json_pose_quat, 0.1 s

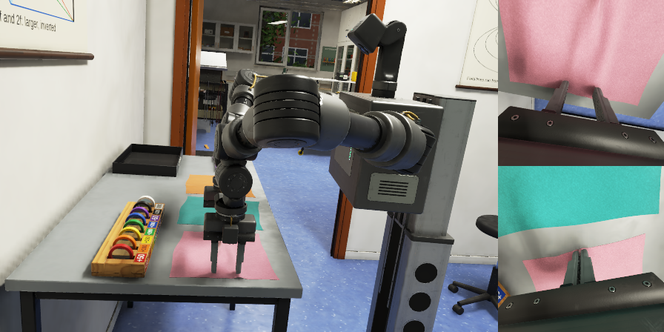R 457 84 13, 0 0 -100, -99 -11 0, 2. L 431 301 21, 0 0 -100, -99 -11 0, 44. Base. Camera 406 1113 464, -1 -97 -25, -100 -1 9
{"right": {"position": [0.457, 0.084, 0.013], "rotation": [0.002, 0.744, -0.669, 0.000], "gripper": 0.002}, "left": {"position": [0.431, 0.301, 0.021], "rotation": [0.000, 0.745, -0.667, -0.001], "gripper": 0.044}, "base": [0.000, 0.000, 0.000]}

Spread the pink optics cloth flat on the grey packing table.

{"right": {"position": [0.458, 0.084, 0.009], "rotation": [0.003, 0.743, -0.669, -0.001], "gripper": 0.000}, "left": {"position": [0.432, 0.301, 0.017], "gripper": 0.040}}
